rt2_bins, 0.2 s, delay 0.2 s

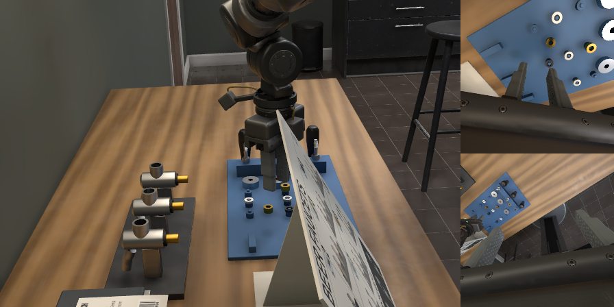R 456 20 511, 0 0 -100, 0 -100 0, 110. L 358 389 89, 0 0 -100, -28 -96 0, 31. Camera 67 1291 552, 35 -85 -40, -93 -36 -5

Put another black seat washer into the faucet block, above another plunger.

0 128 128 128 128 128 128 0 125 124 120 128 129 125 184
